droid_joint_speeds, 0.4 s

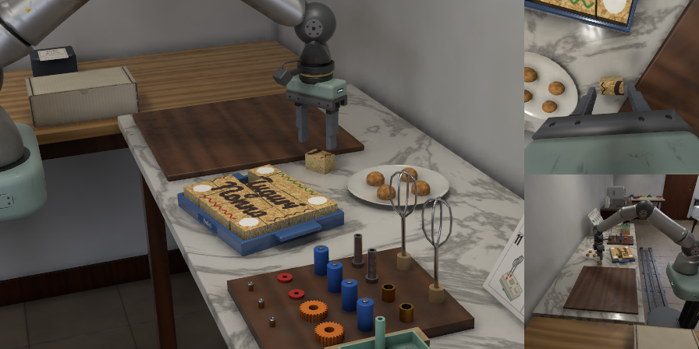R joints -2 50 -22 77 20 57 -55, 650 -123 866, 0 1 -100, -50 86 1, 58. Torso joints 487. Base. Camera 112 -1574 1441, 26 89 -38, 95 -30 -5

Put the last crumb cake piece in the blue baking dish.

[-0.01, 0.06, 0.00, 0.00, 0.00, -0.05, 0.03, 0.48, 0.000, 0.000, 0.000, 0.000]
